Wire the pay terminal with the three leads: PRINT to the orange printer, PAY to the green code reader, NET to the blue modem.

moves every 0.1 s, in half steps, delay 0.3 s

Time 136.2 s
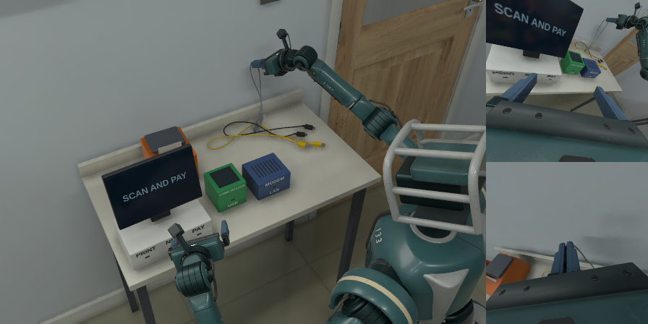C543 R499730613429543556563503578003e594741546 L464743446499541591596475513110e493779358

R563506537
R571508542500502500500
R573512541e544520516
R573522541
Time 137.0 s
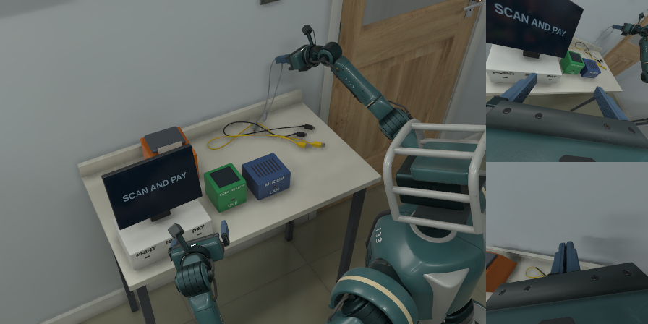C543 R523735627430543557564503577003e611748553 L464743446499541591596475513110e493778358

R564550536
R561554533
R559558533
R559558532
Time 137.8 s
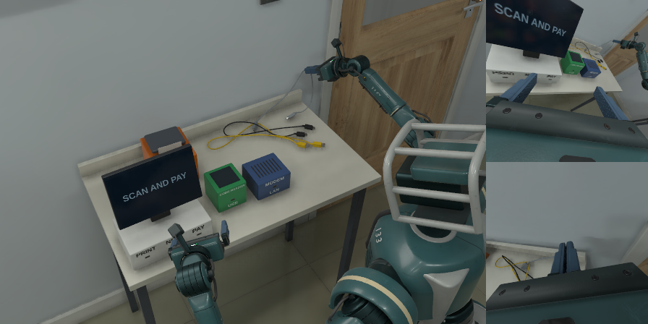C543 R551757642431543557565503576003e631758553 L464743446499541591596475513110e493778358

R566518535
R548512527499502498500
R532506518
R516504509
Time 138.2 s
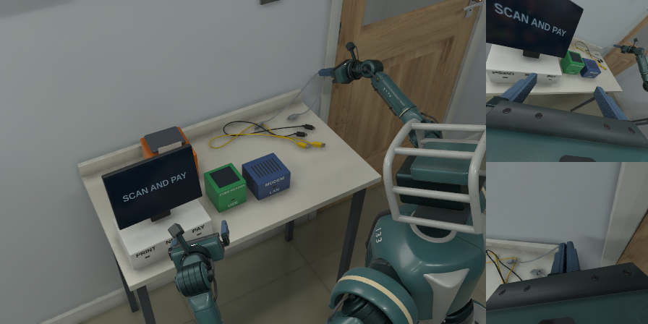C543 R565763650431543558565503576003e635759553 L464743446499541591596475513110e493778358

hold
hold
hold
hold
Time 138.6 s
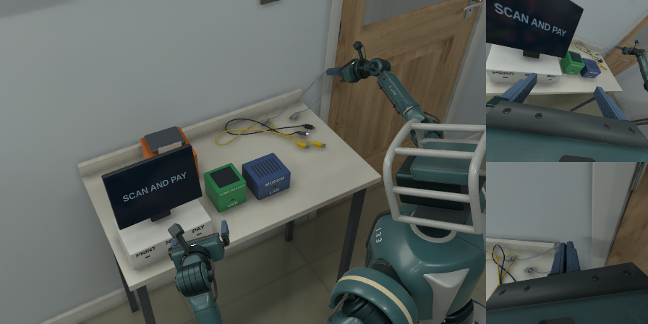C543 R570764652432544558566503575003e635758553 L464743446499541591596475513110e493778358

hold
hold
hold
hold
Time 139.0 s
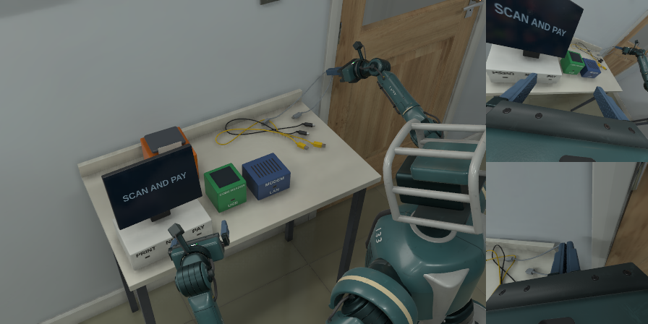C543 R570764652432544558566503575003e635758553 L464743446499541591596475513110e493778358

hold
hold
hold
R492490495
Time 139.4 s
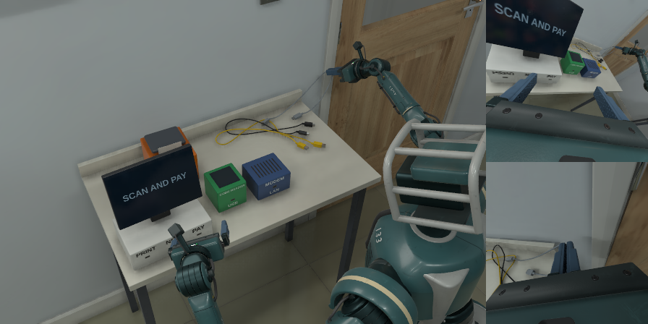C543 R570764652432544558566503575003e635758553 L464743446499541591596475513110e493778358

R480478486
R463462475
R450450467
R439444463
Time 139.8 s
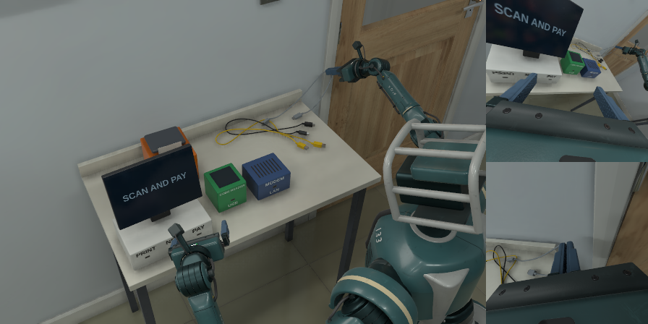C543 R568762651432544558566503575003e635758553 L464743446499541591596475513110e493778358

R437442462501500502500
R434444460
R433448459
R429450458
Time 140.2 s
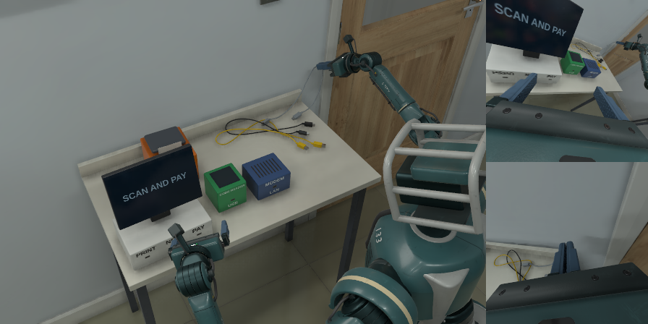C543 R555750644431544558566503575003e632755554 L464743446499541591596475513110e493778358

R428454456
R426454457
R426456457
R424462456501500502500
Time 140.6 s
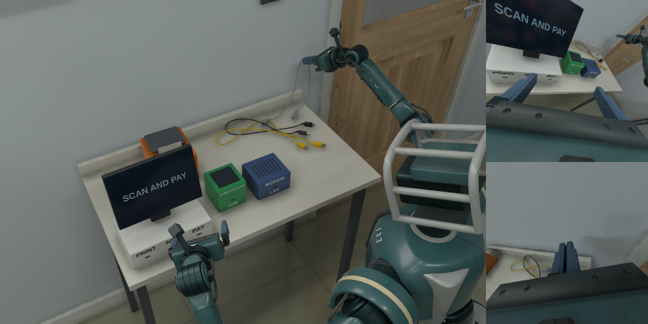C543 R540739634431543558566503575003e624751554 L464743446499541591596475513110e493778358

R423466454
R421470454
R424468456
R439454463501500502500
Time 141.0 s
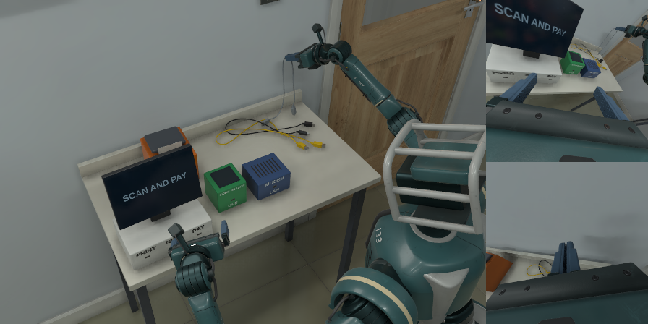C543 R524731625431543559566503575003e612746553 L464743446499541591596475513110e493778358

R457436471
R478420480
R495412487
R507410491501500502500
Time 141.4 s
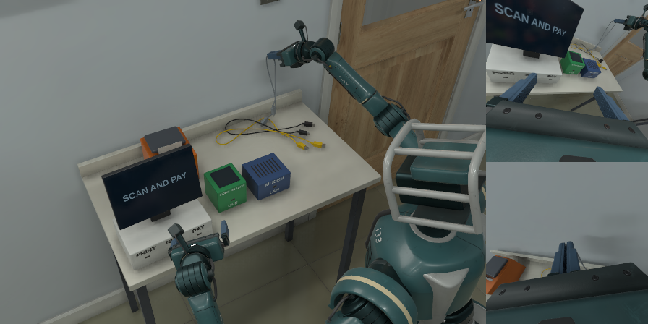C543 R511721617431542559566503575003e601739549 L464743446499541591596475513110e493778358

R514416493
R512436493
R509460497
R504482499
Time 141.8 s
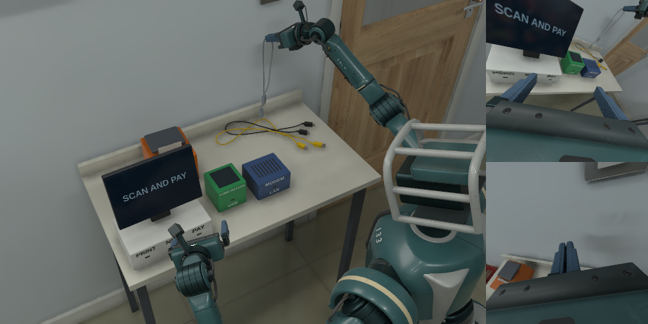C543 R511702615430541559566504575003e596725545 L464743446499541591596475513110e493778358

hold
R500498500
hold
hold
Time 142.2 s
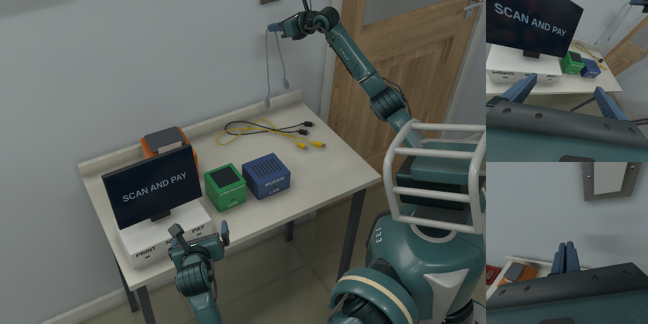C543 R512697614431541559566504575003e595721543 L464743446499541591596475513110e493778358

hold
hold
hold
hold
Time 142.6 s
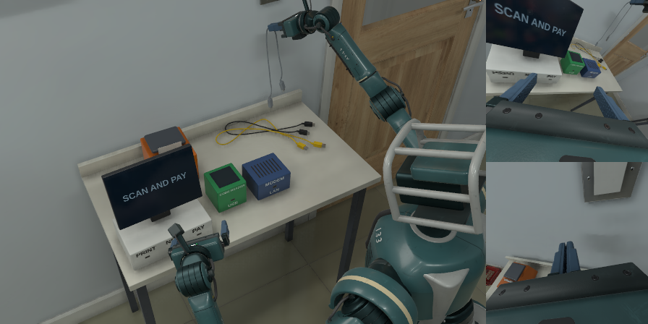C543 R512696614431541559566504575003e595720543 L464743446499541591596475513110e493778358

hold
hold
hold
hold
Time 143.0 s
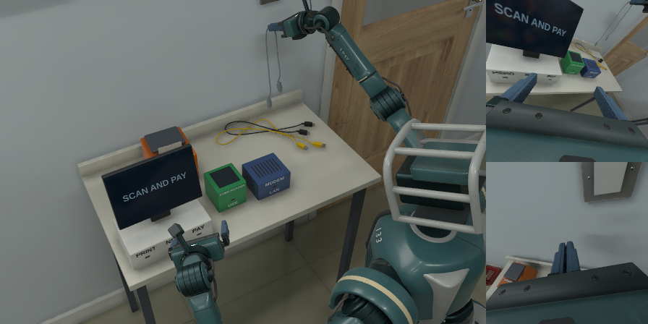C543 R512696614430541559566504575003e595720543 L464743446499541591596475513110e493778358

hold
R512500493
R530500483500498500500e527530522
R552502468499496498500e543544531
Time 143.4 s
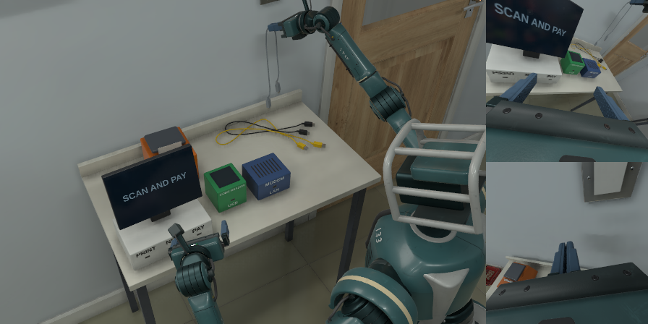C543 R512697614430541559566504575003e595720543 L464743446499541591596475513110e493778358

R569504457499496496500e559546533
R581502449499496496500e571540531
R586502445499494496500
R586504445497494497500
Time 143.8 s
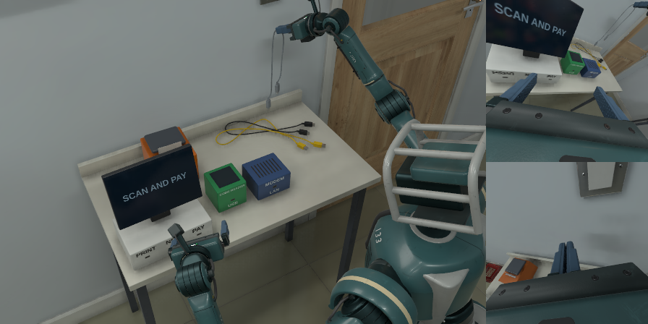C543 R522697608430542558565503576003e605729549 L464743446499541591596475513110e493779358

R586504445497494497500
R585504443496494495500
R583506442498494494500
R580512439498494494500
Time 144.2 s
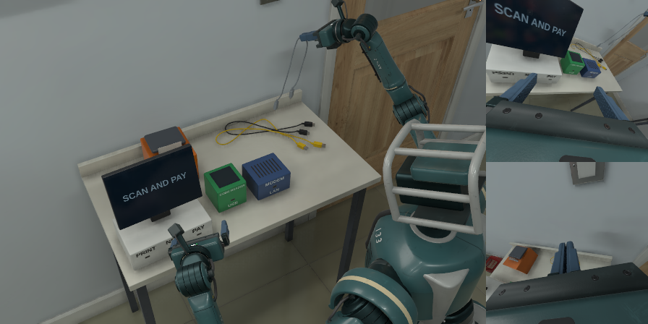C543 R541697596429543555562503578003e621736554 L464743446499541591596475513110e493779358

R576518434496492495500
R572524431496492495500
R569528427496492495500
R563532430496492495500
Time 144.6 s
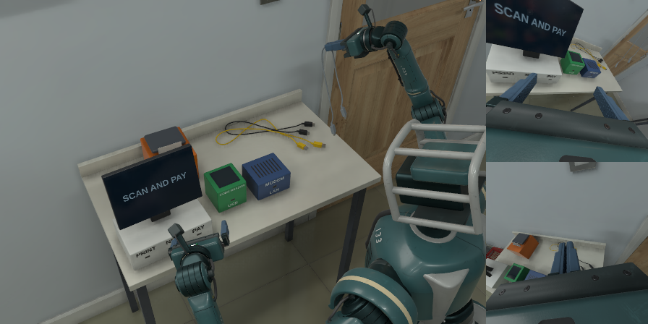C543 R558700583428547551559502581003e635739554 L464743446499541591596475513110e493779358

R556536432496490495500
R537554439497486491500
R517570447496484489500
R492580454495484491500
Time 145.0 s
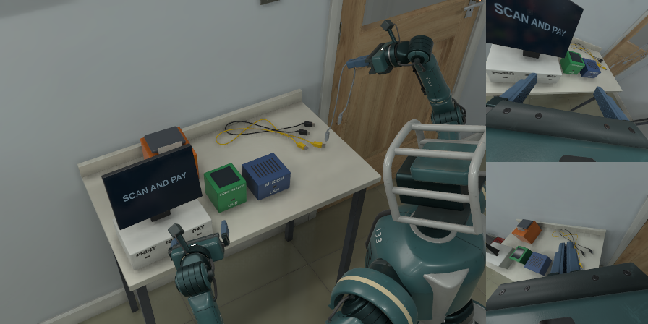C543 R572706568427550546554502584003e651743551 L464743446499541591596475513110e493779358

R473582457495486491500
R459580458495486491500
R451576454495488493500
R446568452496490495500
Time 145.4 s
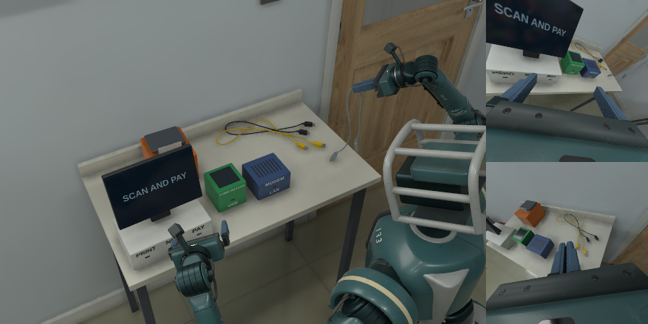C543 R571723557426556537545501589003e665745545 L464743446499541591596475513110e493779358

R441560449498492494500
R436558447499492496500
R435556445499492496500
R435554445496492495500
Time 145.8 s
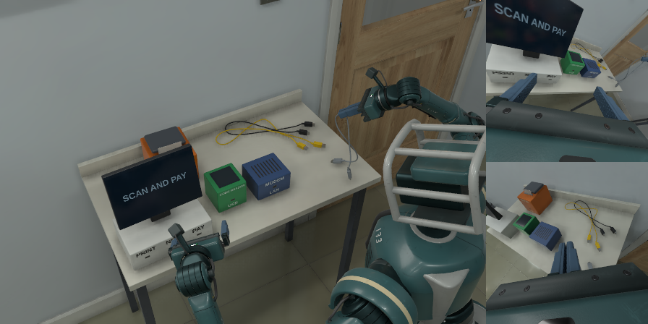C543 R560738547426560529538501593003e658750548 L464743446499541591596475513110e493778358

R435554445496494495500
R438560448499494496500
R440566452499492496500
R442570453499492496500
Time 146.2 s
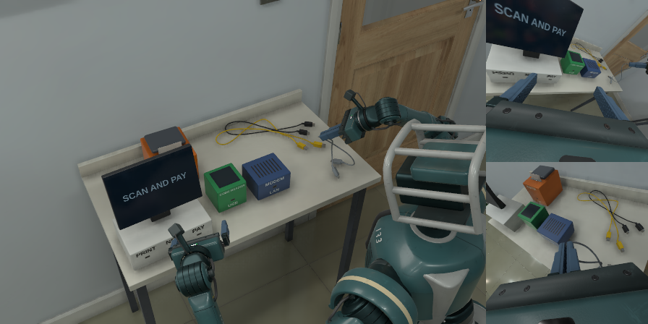C543 R545750535426563524533502594003e640757553 L464743446499541591596475513110e493778358

R443572455499494496500
R444572457497494497500
R444572457497492497500
R449576461498492494500
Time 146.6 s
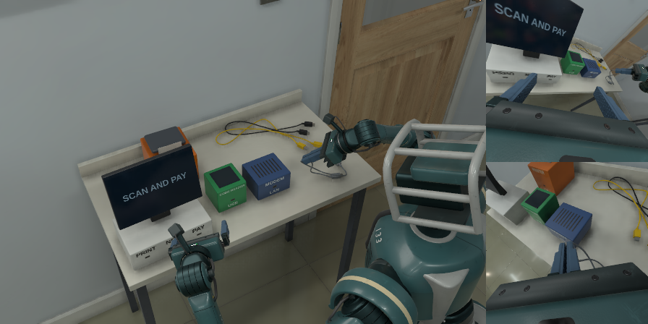C543 R533765525427566520528502596003e626766551 L464743446499541591596475513110e493778358

R455580465498492494500
R462582472498490494500
R466580476496490495500
R475560484497492497500
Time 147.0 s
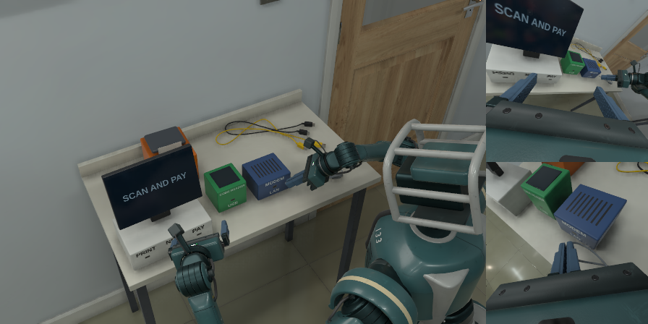C543 R521781516429569514522503597003e617775547 L464743446499541591596475513110e493778358

R486538490
R493518494500498500500
hold
hold
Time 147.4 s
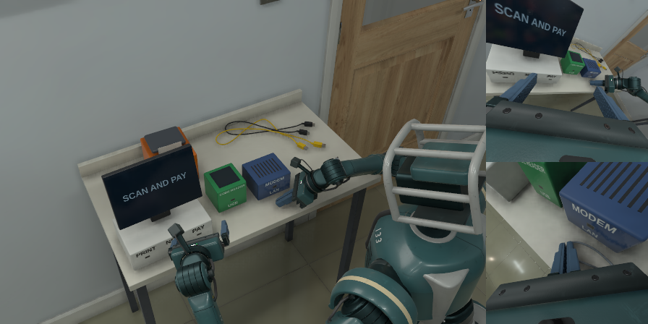C543 R516795512430571509517504598003e615781544 L464743446499541591596475513110e493778358

hold
hold
R499504498499500498514
R499504498499500498509
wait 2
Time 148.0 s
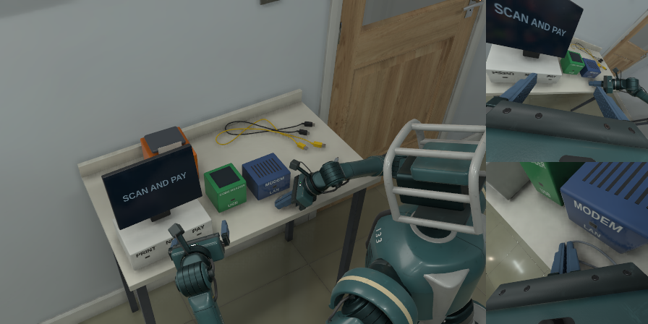C543 R516795512430571510517504598003e615781544 L464743446499541591596475513110e493779358

R502500506
R507494506
R514478503500500500500e506482511
R523458498
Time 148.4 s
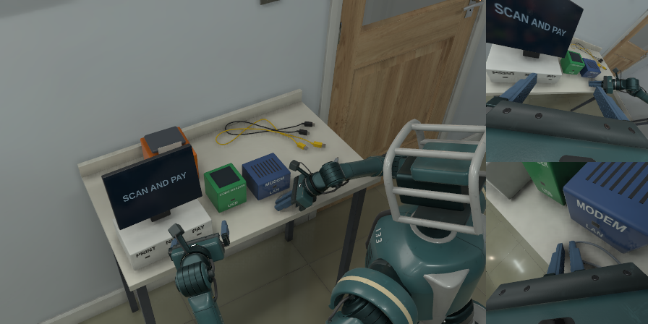C543 R515795512430571509517504599012e615781544 L464743446499541591596475513110e493779358

R528440496
R532430499499498498500
R538430510499494496500
R548440525499488492500
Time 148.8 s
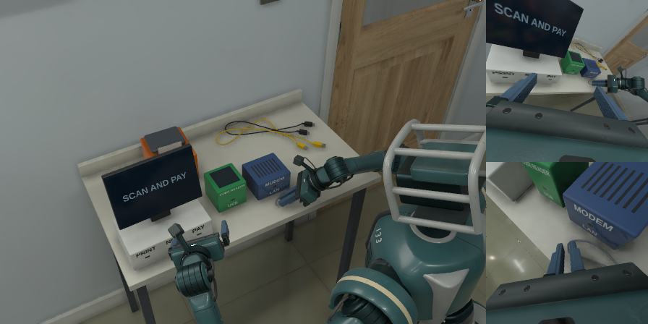C543 R520787512430571509517504599012e616777546 L464743446499541591596475513110e493779358

R560452540500482489500
R568462552499476485500
R569470560496478484500
R567474565494484485500
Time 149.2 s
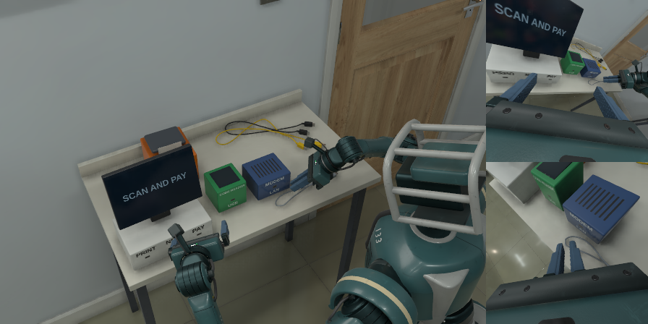C543 R530774517433574503509504600012e623768551 L464743446499541591596475513110e493779358

R566476569492490484500
R563478573490496485500
R563482573490500485500
R567488567492500484500
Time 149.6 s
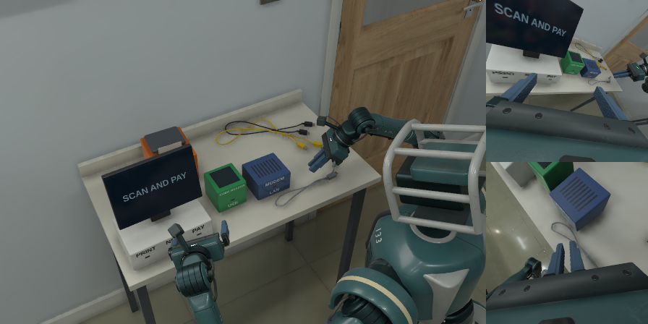C543 R545768530442581492497507600012e640760552 L464743446499541591596475513110e493779358

R575494560492498484500
R585504550494496485500
R590510541495494487500
R588512536498494488500
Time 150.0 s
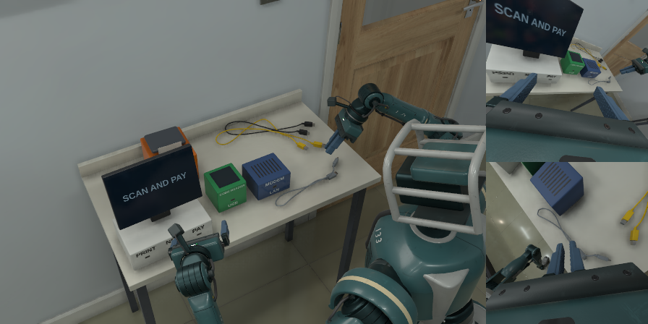C543 R560765545452587486497515599012e651755550 L464743446499541591596475513110e493779358

R575510530498494490500
R552508519499496492500
R528506511
R511502507499500498500
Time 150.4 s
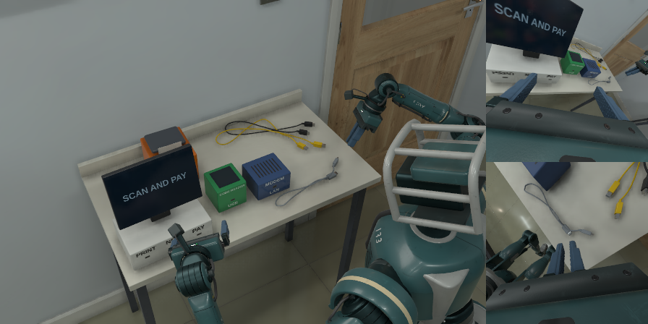C543 R578767553460590481494518598012e666748544 L464743446499541591596475513110e493779358

R503500501
hold
hold
hold
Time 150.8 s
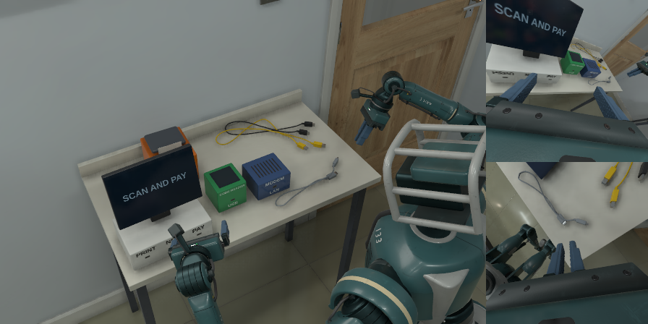C543 R582768554462590481494518598012e669746543 L464743446499541591596475513110e493779358

R495504504500496504505 L503500503499500498491
R489506510501492508508 L507502508499502498468
R479510518501486515500 L513502517499504496500
R470514524501480521506 L517504522500506494460
R465516528500476523500 L520504525499506492460
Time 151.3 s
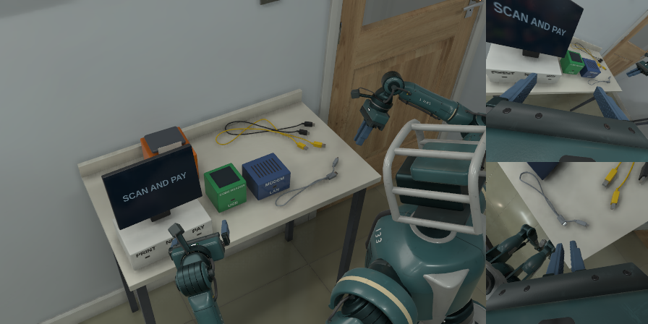C543 R581768555460589480490518598020e669746543 L465744447500542591596474512110e493778359

R464516528499476526504 L520504527497506492460
R470514528500476528500 L523504528497508492460
R480514527500478528500 L523506528497508491460
R493512522497478527500 L523506528497508491460
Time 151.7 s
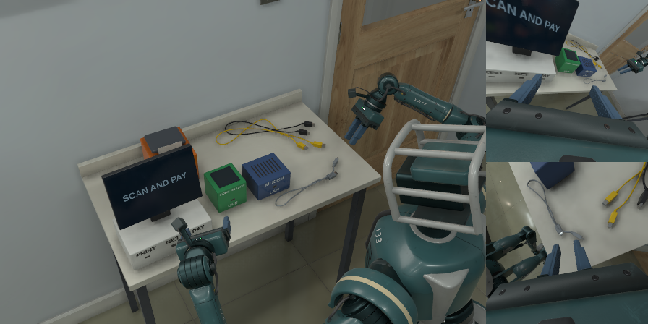C543 R574771561449582472471515595030e666750545 L469744452506543590595469509084e491778362

R506512517497478527500 L524506530497508491466
R514510516496480529500 L524506530496508489500
R518510515496480529500 L524506530496508489500
R513516512496482525500 L522506526497506491500
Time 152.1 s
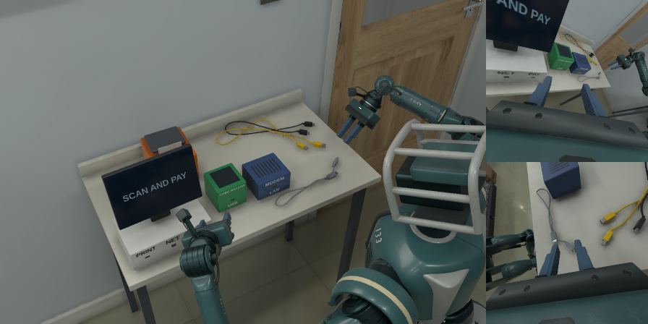C543 R572774565440570461453509588030e665753545 L474746459514544588593463504048e489778367

R507524506497486520500 L518506521497506492500
R494536496498492511500 L511504513
R485544488500496504500 L505502507499502498500
R485538488
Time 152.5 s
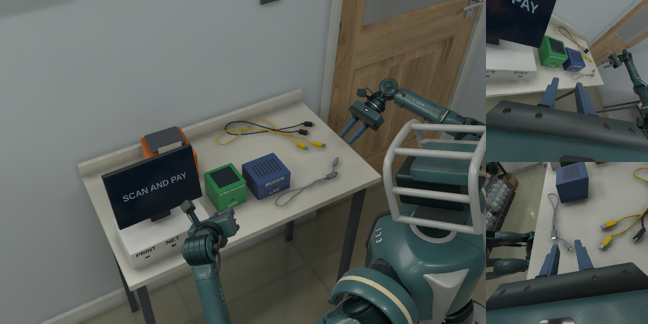C543 R575778568433556451441501581030e666754544 L479747464522546586590456500032e488778372

R491524493
R496512495500500500500
hold
R500502500
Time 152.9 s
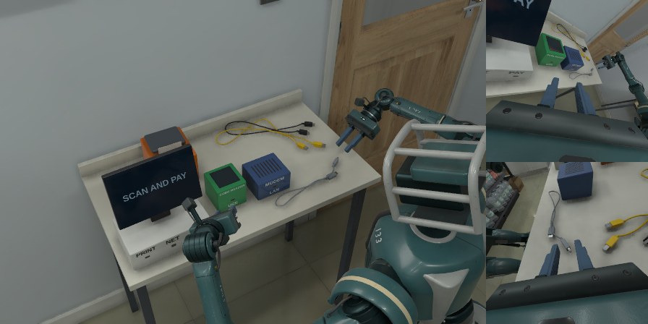C543 R572785566433554450440500580030e665757544 L479747465523546586590456499032e488778372

hold
hold
hold
R497506497
R495516491501500497503
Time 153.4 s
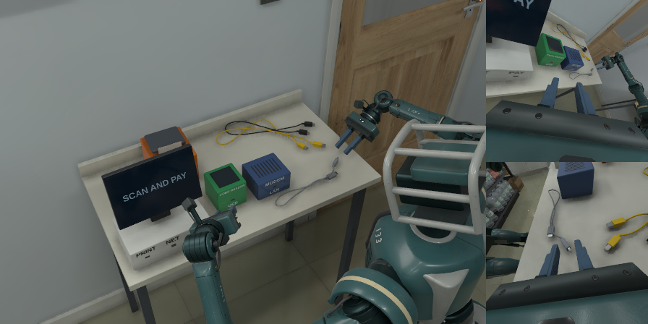C543 R572786566433554449440500580030e666757544 L479747465523546586590456499032e488778372

R491526488
R491530486501500497495
R491528488
R493522492502500499500
R494516496
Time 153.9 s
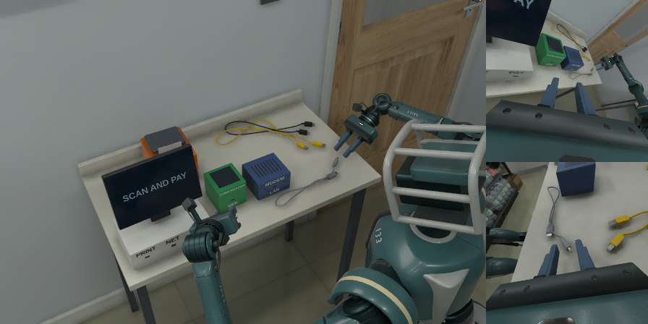C543 R571790564434555450440500580033e665758544 L479747465523546586590456500032e488778372

R497510497
R499504498
hold
R500500500500500500472
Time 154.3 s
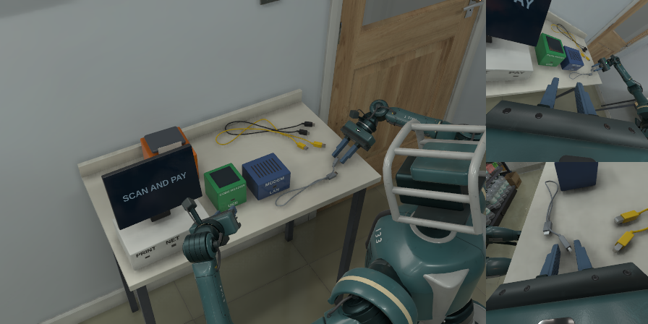C543 R569794562434556450440500580028e665759544 L479747465523546586590456500032e488778372

hold
hold
hold
hold
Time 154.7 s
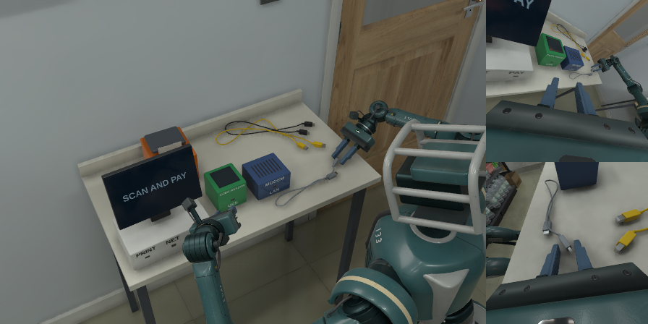C543 R569795562434556450440500580020e665759544 L479747465523546586590456500032e488778372

hold
hold
hold
R500488500
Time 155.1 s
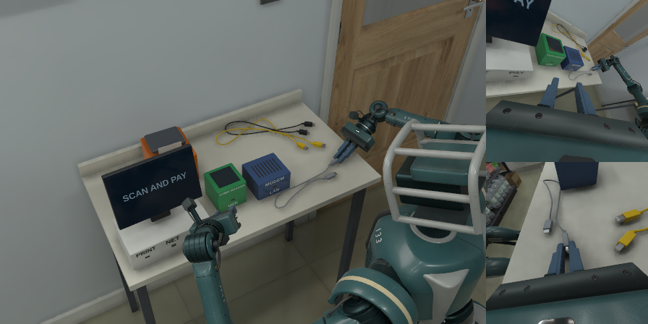C543 R569795562434556450440500580010e665759544 L479747465523546586590456500032e488778372

R497474499 L501500502
R490458491501496504500 L507500508497502497500
R478450480505492507500 L517500517496504495500e495498525
R462450465508484510500 L532500529495508491500
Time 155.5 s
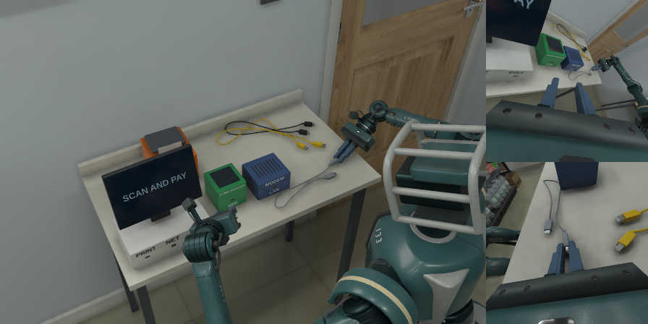C543 R569793562434556450440500580010e665759544 L479747465523546586590456500032e488778373

R448454451510478515500e462520514 L542500540491512488500
R439460446511474517500e454524515 L550500548489514487500
R436462443511474519500 L552498549488514485500
R437462440511474519500 L550500548490512485500
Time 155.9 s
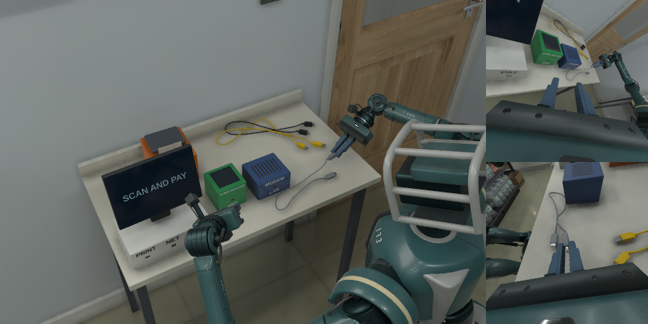C543 R563783556435555447433493574010e660761546 L484747470529547583587451497032e486777380

R439464439512474521500 L547502547492512484500
R439466439512476521500 L542506544492510484500
R440468437513478523500 L535508543492510484500
R442466434513478525500 L532510539494508483500
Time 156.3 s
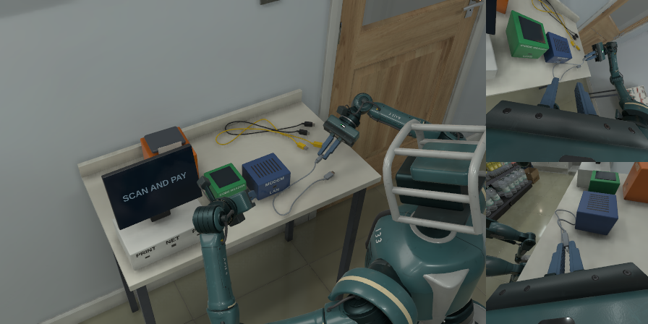C543 R549774544439551439422477558010e648767549 L495747480542550576581442493032e485775392

R442468434512480526500 L529512538496508482500
R443470434512480526500 L527512537496508482500
R447470437511480524500 L527512537496508482500
R452472445510482522500 L529514538494506485500
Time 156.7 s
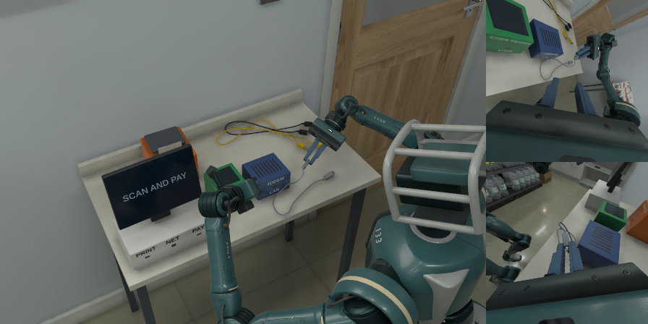C543 R536767530442547434419458541010e634771550 L503749489554548569572431492032e486776401

R462478456509486518500 L534518539496504489500e518514536
R478488474504490511500 L536520540497502492500
R490496489 L535522536
R497498497 L526518529
